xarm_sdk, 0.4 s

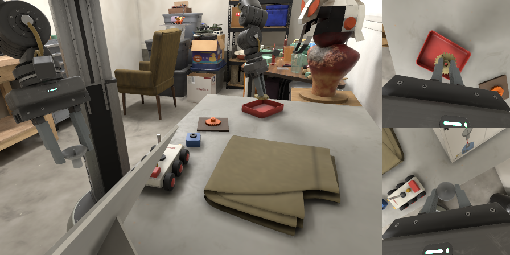R 654 -190 160, 33 12 -94, 32 -95 0, 42. L 447 526 81, 31 11 -95, 32 -95 0, 16. Base. Camera 1083 -216 373, -76 49 -42, 55 84 -3
right.set_servo_cartesian([653.5, -190.3, 159.5, -179.8, -20.7, 18.6])
right.set_gripper_position(321)
left.set_servo_cartesian([447.3, 525.9, 81.3, 180.0, -19.0, 19.0])
left.set_gripper_position(122)
base.move(0.0, 0.0, 0.0)

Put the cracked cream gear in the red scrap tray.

right.set_servo_cartesian([653.6, -190.4, 159.5, -179.8, -20.7, 18.6])
right.set_gripper_position(246)
left.set_servo_cartesian([449.0, 527.6, 33.1, 180.0, -19.0, 18.9])
left.set_gripper_position(1)
base.move(-0.2, 0.0, 0.0)
